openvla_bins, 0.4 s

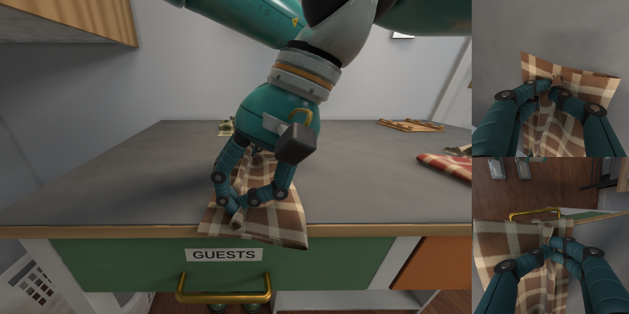R 3 59 226, -37 83 41, -93 -35 -13, 0, tips 0 -4 142, 12 5 145, -12 6 144. L 32 -16 390, -37 83 41, 93 35 14, 0, tips 0 4 142, 12 -8 145, -12 -5 144. Base. Head 0 25. Camera 343, 0 -91 -42

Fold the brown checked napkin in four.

118 126 127 126 146 88 35 128 105 137 128 147 134 128 147 134 118 126 127 128 147 88 37 128 151 137 128 109 134 128 109 134 128 128 128 128 128
